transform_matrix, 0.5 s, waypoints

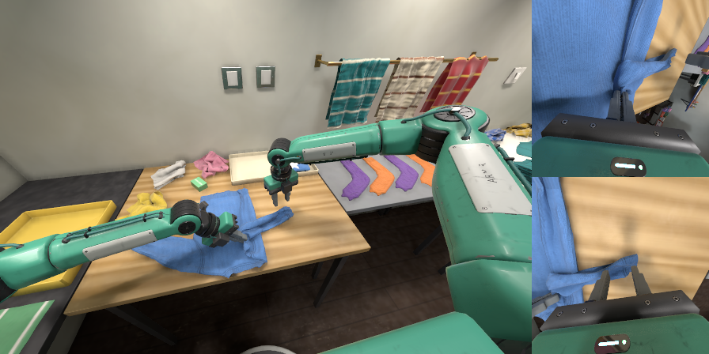R 583 -171 858, 1 -6 -100, 26 -96 7, 40. L 483 -10 811, 5 -65 -76, 5 -76 65, 3. Base. Head -12 38. Camera 139 -18 1341, 76 -16 -62, -21 -98 0
right matrix: 0.965 0.263 0.013 0.583 0.263 -0.963 -0.064 -0.171 -0.005 0.065 -0.998 0.858; gripper: 0.040
left matrix: 0.998 0.045 0.048 0.483 0.066 -0.759 -0.647 -0.010 0.007 0.649 -0.761 0.811; gripper: 0.003
base: 0.000 0.000 0.000
head: -0.208 0.670

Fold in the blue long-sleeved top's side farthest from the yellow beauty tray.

right matrix: 0.951 0.308 0.001 0.569 0.308 -0.951 0.002 -0.195 0.002 -0.002 -1.000 0.858
left matrix: 0.998 0.046 0.048 0.483 0.066 -0.758 -0.649 -0.011 0.007 0.651 -0.759 0.811; gripper: 0.001
